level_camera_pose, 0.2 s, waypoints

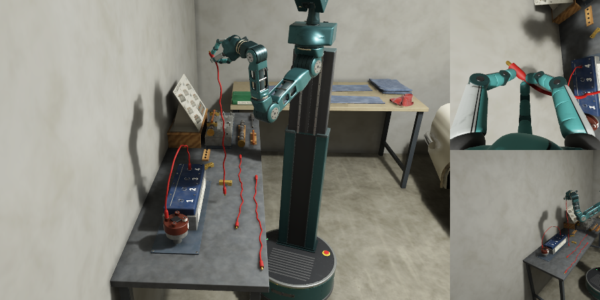R -47 367 1629, -67 47 57, 17 85 -51, 15, tips 0 -26 152, 9 5 150, -9 5 150. Base. Camera 1069, 0 44 90, 100 1 0
R488592657433547557517585449015t500500500i500500500m500500500 B500500500

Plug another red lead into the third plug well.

R488592657433547557517585449012t500501500i483490488m517490488
